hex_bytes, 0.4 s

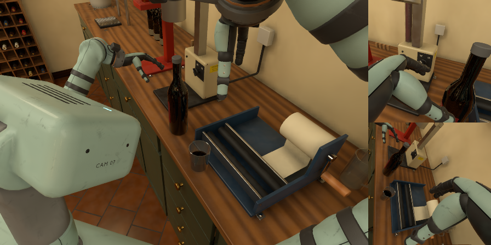R 61 168 297, 0 100 0, 29 0 96, 81, tips 13 -10 103, 18 89 104, 3 90 105. L -105 413 735, 73 60 -33, -43 4 -90, 81, tips 13 10 103, 17 -86 105, 4 -90 105. Camera 646, 0 66 75, 100 1 0

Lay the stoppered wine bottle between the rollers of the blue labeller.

7FF7FF8008008008000008008008008008008008008008005D681F99884CB947B7000800800800800800800800800800
